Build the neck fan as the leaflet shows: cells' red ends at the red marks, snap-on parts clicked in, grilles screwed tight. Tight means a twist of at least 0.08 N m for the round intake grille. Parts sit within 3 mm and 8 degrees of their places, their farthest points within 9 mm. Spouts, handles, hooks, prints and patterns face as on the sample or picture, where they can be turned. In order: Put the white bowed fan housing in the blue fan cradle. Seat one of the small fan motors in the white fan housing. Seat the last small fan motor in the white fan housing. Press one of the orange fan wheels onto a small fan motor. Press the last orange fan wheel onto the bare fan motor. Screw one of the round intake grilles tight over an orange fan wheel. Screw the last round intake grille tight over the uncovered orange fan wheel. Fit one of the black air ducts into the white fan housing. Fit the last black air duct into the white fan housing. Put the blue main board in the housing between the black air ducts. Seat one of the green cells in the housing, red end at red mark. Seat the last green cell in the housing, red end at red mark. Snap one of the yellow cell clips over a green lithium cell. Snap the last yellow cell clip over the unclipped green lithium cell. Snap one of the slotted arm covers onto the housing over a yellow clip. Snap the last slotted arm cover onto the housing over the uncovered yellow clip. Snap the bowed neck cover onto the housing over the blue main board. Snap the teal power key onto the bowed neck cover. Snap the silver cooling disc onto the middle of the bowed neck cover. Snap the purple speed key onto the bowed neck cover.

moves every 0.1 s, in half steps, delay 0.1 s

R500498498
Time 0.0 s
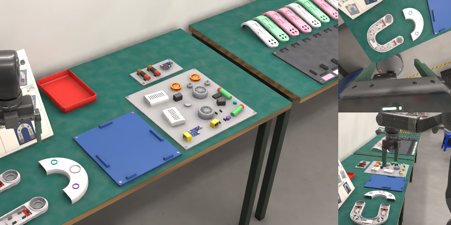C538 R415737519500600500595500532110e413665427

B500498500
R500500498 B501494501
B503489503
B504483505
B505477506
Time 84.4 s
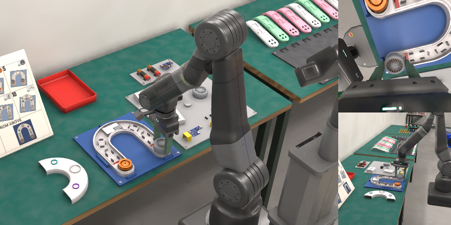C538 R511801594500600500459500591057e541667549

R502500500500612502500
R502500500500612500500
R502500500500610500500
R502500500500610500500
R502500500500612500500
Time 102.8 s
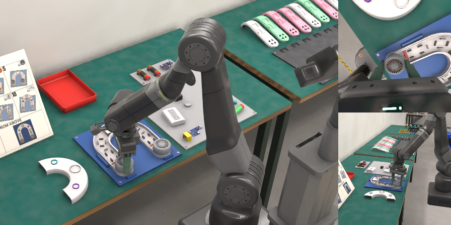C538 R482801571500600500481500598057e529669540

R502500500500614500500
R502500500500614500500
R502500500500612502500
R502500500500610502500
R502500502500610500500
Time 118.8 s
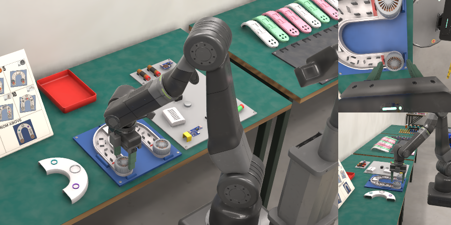C538 R482797571500600500561500421066e532668539

hold
R500498500500500502473
R502494500
R504488506500500500500
R515482531500494500500
R529478562500484500500
R544482591500466500500
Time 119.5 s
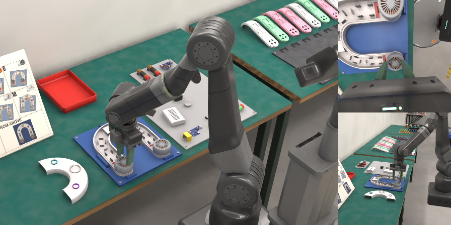C538 R483795573500600500563500422039e535668539

R551490608500450500500
R554496616500444498500
R554498620502442500500
R556500620502442500500
R556500618502442500500
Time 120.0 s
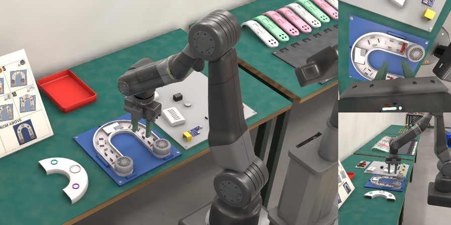C538 R496793602499600499590500455039e537669551

R554500618502440498500
R556500620502440498500
R556500620502442500500
R554500618502442500500
R554500618502442500500
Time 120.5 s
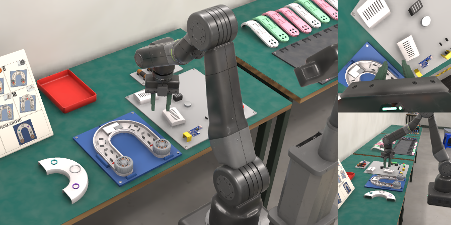C538 R511793634499600499600501509039e537674569

R554504616502444498500
R549510602502454498500
R539518583502466500500
R525524554502480500500
R512524527
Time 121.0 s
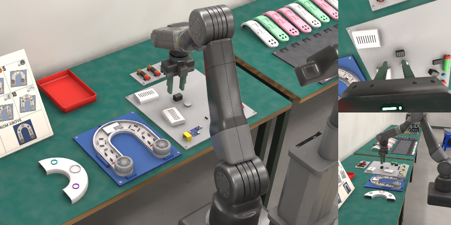C538 R524795663500600500586500551039e539684588

R505514510
hold
hold
hold
hold
hold
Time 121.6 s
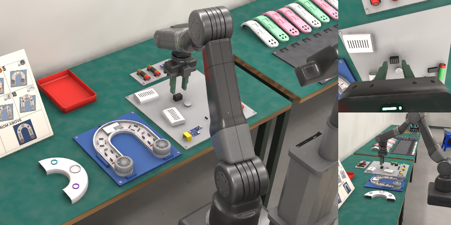C538 R526799667500600500584500554039e539687592

R500498496
R499498494
hold
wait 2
R500514500500498500500
R500530500
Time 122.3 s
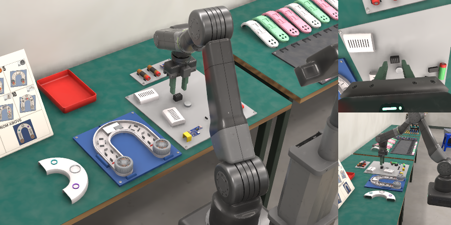C538 R525799666500600500584500554039e539687591

R500532498
R500522498
R500510498
hold
hold
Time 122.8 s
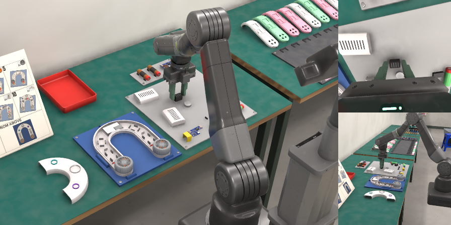C538 R525805667500600500584500555039e538689594

hold
R500498498500500500484
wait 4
R502498498500500500493
R502498498500500500504
hold
hold
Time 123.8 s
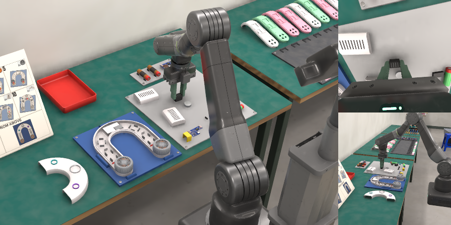C538 R526805666500600500584500555029e538689594

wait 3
R500472498
R495446492500504500500
R471444464500518500500
R446464434500536500500
R431480416500552500500
R426490410500560500500
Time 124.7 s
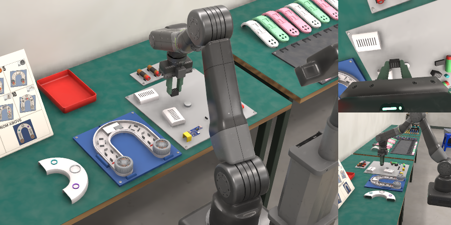C538 R520795659500600500590500543029e537683586

R426496408500562500500
R428500408500562502500
R428500410500562502500
R430500414498560502500
R439504423498550500500
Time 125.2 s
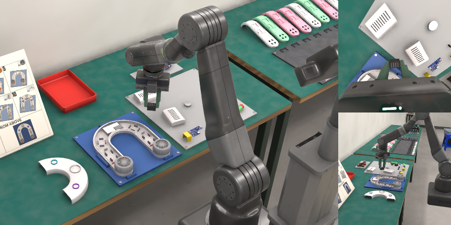C538 R500794635500600501599500487029e531677570

R451508438500538500500
R466512457500522502500
R482514475
R493508489
hold
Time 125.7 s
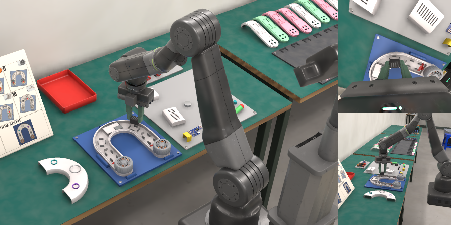C538 R488797621500600500591500459029e527676564

R502498498500502500500
R502498500
R500500500500500500500
hold
hold
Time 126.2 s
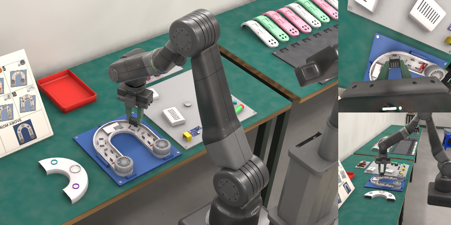C538 R488798620500600500591500458029e526676564

hold
R502498500
R504498500
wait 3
R502512498
R502524498
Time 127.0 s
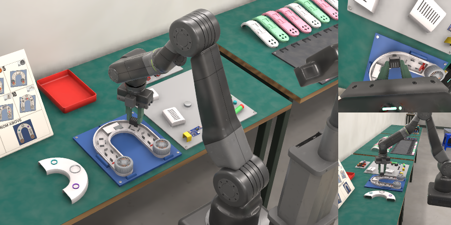C538 R488798620500600500591500458029e526676564

R500526498
R500520498
R502510498
hold
hold
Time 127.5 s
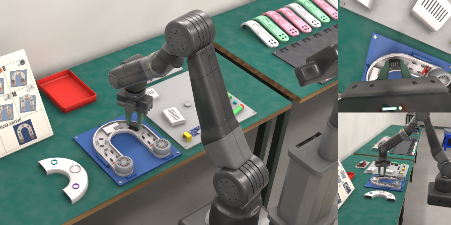C538 R488803620500600500591500458029e524678566

hold
R502498500500500500510
R502498500500500500509
hold
hold
hold
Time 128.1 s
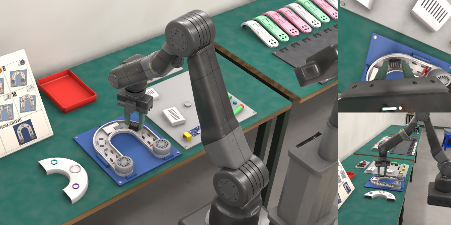C538 R488803620500600500591500458038e524678566

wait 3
R502484498500500500504
R506468501500498500500
R538464517500494500500
R571472536500488500500
R595482550500482500500
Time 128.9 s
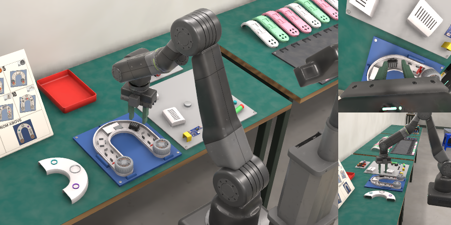C538 R493797623500600500592500461042e527676565

R605492555500478500500
R609496555500476500500
R609498555502474500500
R607498557502474500500
R607498557500474498500
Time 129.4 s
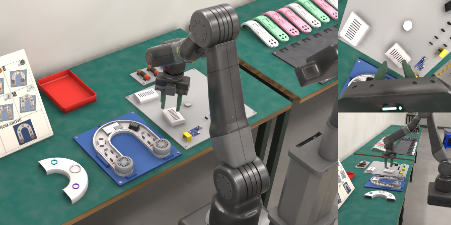C538 R521796638499600500598501482042e539675571

R607498557500474498500
R609500555502476498500
R609500555502476500500
R603500553502476500500
R592504546500480498500
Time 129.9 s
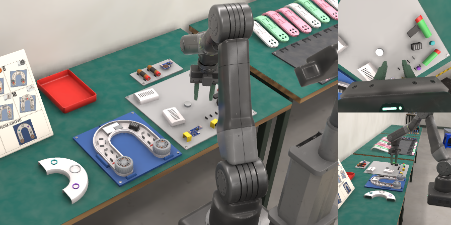C538 R550796654499600500600501506042e551677581

R575508538500486498500
R552510526502492498500
R531510513
R512508505
R502502502500500500500
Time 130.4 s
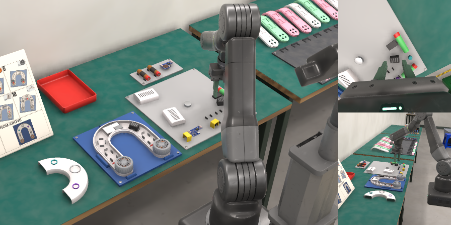C538 R566799662500600500599500515042e558682590

hold
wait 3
R500498496
R497498494
hold
hold
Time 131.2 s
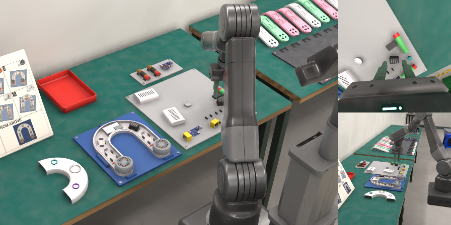C538 R566799662500600500599500515042e558682590

hold
R500514498
R498528500500498500500
R498530500
R500522498
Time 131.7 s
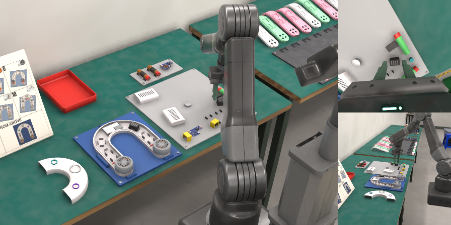C538 R565803662500600500599500516042e558683592

R500510496
hold
hold
hold
R500498498500500500481
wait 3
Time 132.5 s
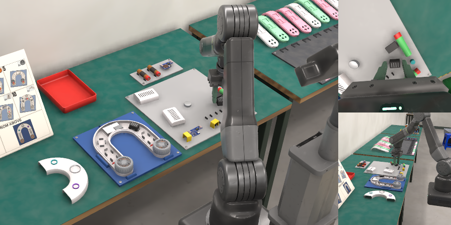C538 R565805662500600500599500516042e557685594

hold
hold
R500498498502500500493
R500498498502500500504
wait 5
R500474496
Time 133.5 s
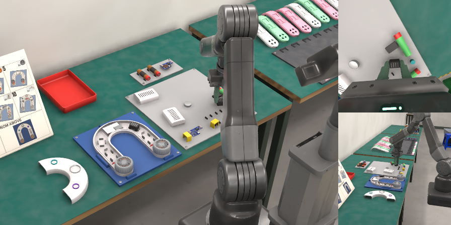C538 R565805662500600500599500516029e557684593

R493452493500498500500
R462444475500490500500
R426454456500478500500
R403470440500462500500
R394488435500452500500
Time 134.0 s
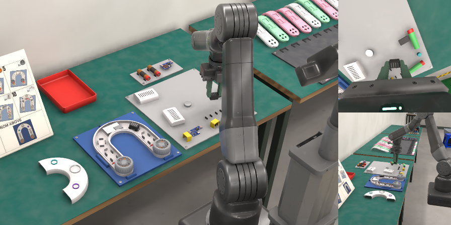C538 R554794656500600501596500527029e554679584

R392496433500448500500
R392498433498448500500
R390498433498448502500
R390500433500448502500
R390500433500448502500
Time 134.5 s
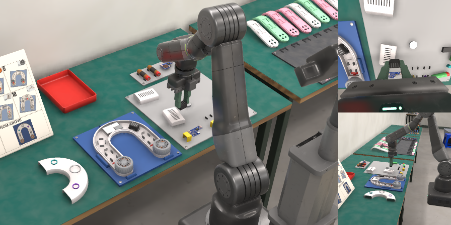C538 R525794638500600500572500569029e544674572

R392498433500446500500
R392498435500446500500
R390498435498448502500
R390500435498448502500
R390500435500448500500
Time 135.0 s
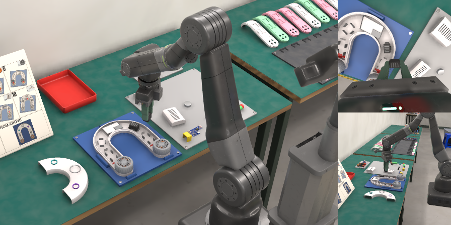C538 R495793620500600500530500595029e533673562

R392500433500448500500
R394500435498450502500
R405506444498460502500
R420512453500472502500
R447516468500486502500
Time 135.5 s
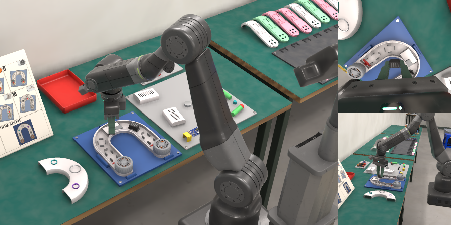C538 R468795604501600500487500599029e521676555

R470516482
R489512493
R498504498500500500500
R502498500
hold
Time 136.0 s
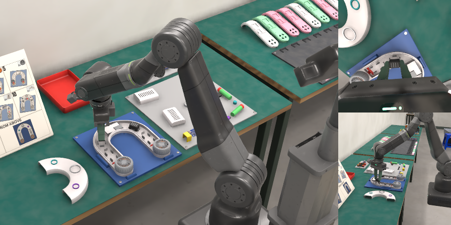C538 R461798600500600500483500599029e515679555

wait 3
R504498502
hold
R504498500
hold
hold
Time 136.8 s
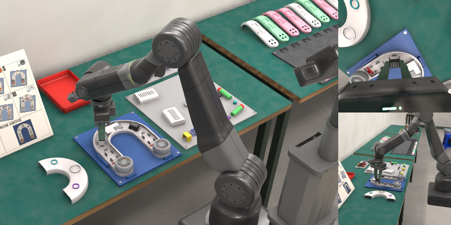C538 R462798600500600500483500599029e515678555

R502512500
R502526500
R502528498
R502520498
hold
hold
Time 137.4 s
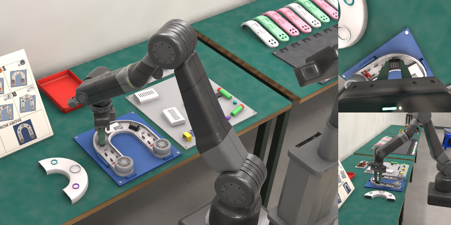C538 R462803600500600500483500599029e512680556

R502500500
hold
R502500500500500500510
R502500500500500500509
hold
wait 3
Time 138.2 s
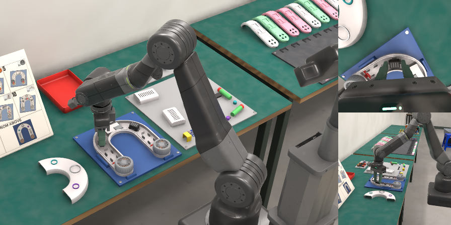C538 R462803600500600500483500599038e512681556

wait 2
R502482498500500502524
R508466501500502502500
R543456512500514500500
R582458523500528500500
R611470533500540500500
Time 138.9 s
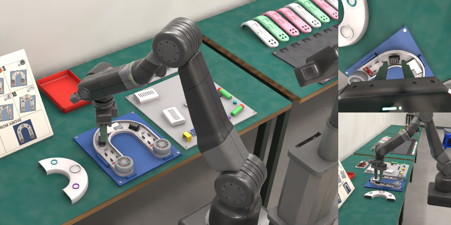C538 R465798601500600500488500599042e517678555

R625486535500548500500
R630496537500552500500
R632498537500554500500
R632498537500554498500
R630498539500552498500
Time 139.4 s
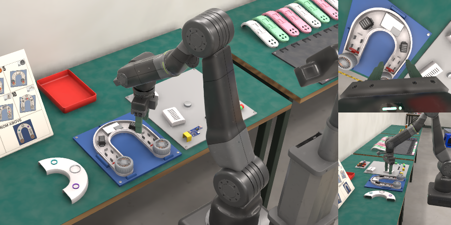C538 R498794611499600500531500595062e535670556

R630502539500552498500
R628504537500552498500
R615512532502546498500
R597522528502536498500
R564528519500520498500
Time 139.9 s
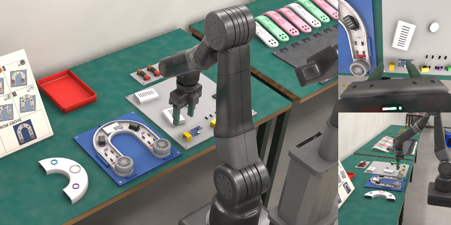C538 R531795621499600500571501570062e548669560

R533528509500508498500
R512518503
hold
hold
hold
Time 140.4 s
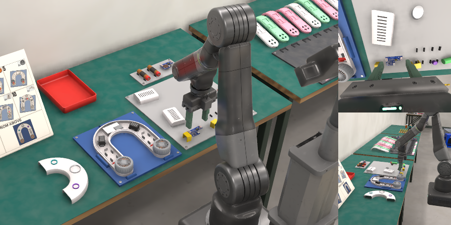C538 R541800624500600500578500563062e549670566

hold
hold
R498500498
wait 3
R498516498
R498532498
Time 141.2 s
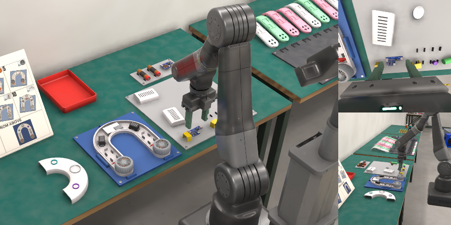C538 R540801624500600500578500563062e549670565

R500532500
R500524498
R500512498
R500504498
hold
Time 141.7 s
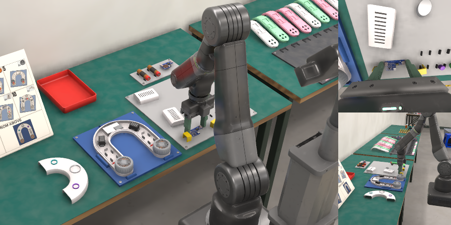C538 R540807624500600500578500563062e546673571

hold
R502498498500500502488
hold
hold
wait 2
R500500500502500498495
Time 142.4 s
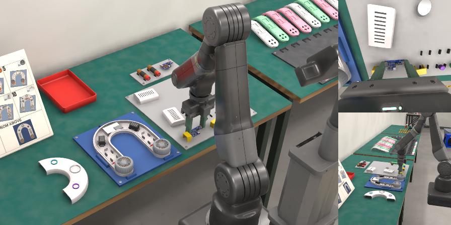C538 R540807623499600500578501563054e546673571

hold
R500500498500500500500
hold
hold
R500470498
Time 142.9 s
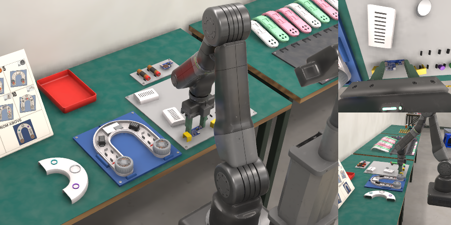C538 R540807624500600500578500563054e546673571

R492444499
R457442496
R417460493500502500500
R393480491
R385492492
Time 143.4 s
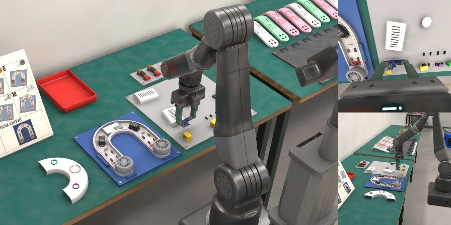C538 R528796623500600500578499562054e546670562

R383498492
R383498492
R383500492500502502500
R383500492
R385502492
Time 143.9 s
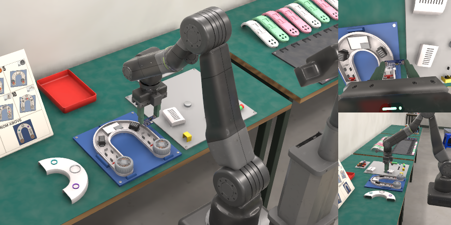C538 R496796621501600500579499561054e533673563

R389504491
R403508492
R421510495
R449514496
R474516498
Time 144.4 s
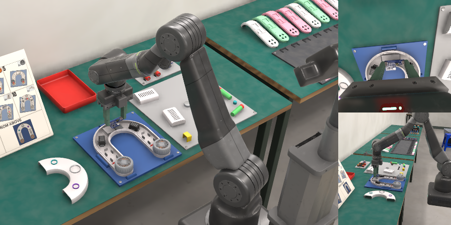C538 R470798619500600500579499561054e518680564

R490510499
hold
hold
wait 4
R504498500
hold
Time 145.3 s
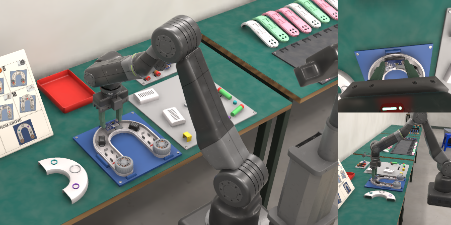C538 R468800619500600500579500561054e515682565

R502498500500502500500
hold
hold
R502506498
R502514498
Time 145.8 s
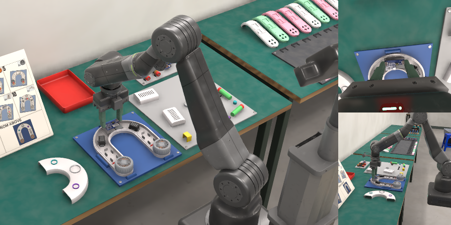C538 R468800619500600500579500561054e515682565

R502516498
R502512498
R502506500
hold
hold
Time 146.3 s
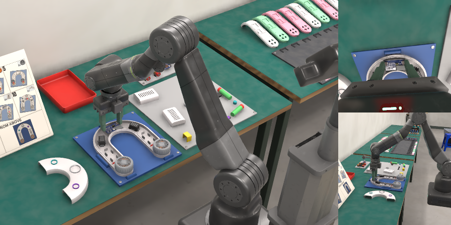C538 R468803619500600500579500561054e514683566

hold
R500498498500500500510
R500498498500500500509
hold
hold
hold
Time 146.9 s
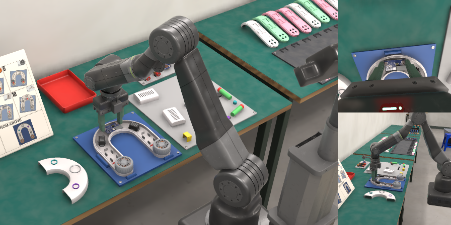C538 R468803619500600500579500561064e514683566

hold
hold
R502500500
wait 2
R502480500
R510462501500498500500
R545458510498488498500
R582468523496474496500
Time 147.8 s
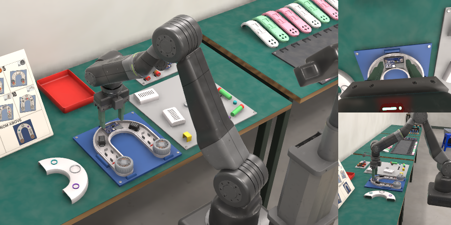C538 R470798619500600500578500562063e516682565

R607480533494458495500
R617490534493446493500
R619496534495440490500
R619500532495438488500
R619500534497438488500
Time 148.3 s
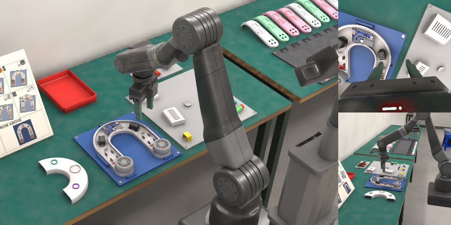C538 R499795628507600496543500590063e528677568

R620498536499440488500
R621498534499440486500
R621500534501438486500
R619500534503438488500
R619498534505438488500
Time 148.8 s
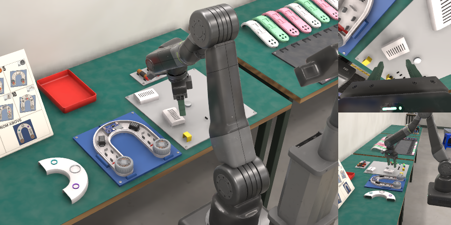C538 R531795638519598502487500599063e539675571

R620498536505440488500
R619498534507440487500
R619500534509438487500
R615502534509440489500
R603506531507454491500
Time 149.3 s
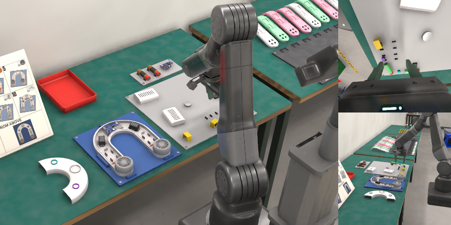C538 R563795647523595519436500577063e551673572

R584508525505468494500
R558514517504484498500
R533516509502494500500
R512510505
hold
